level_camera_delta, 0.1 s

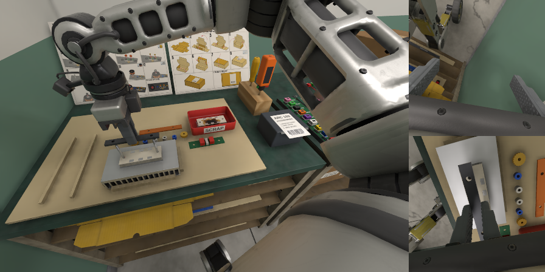R -180 268 269, 0 100 0, -23 0 97, 15. L -313 163 -289, 0 100 0, -86 0 -51, 110. Base. Head -30 45. Camera 409, 0 70 71, 100 0 0

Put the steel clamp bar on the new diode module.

R501502500500500500485 L500500500
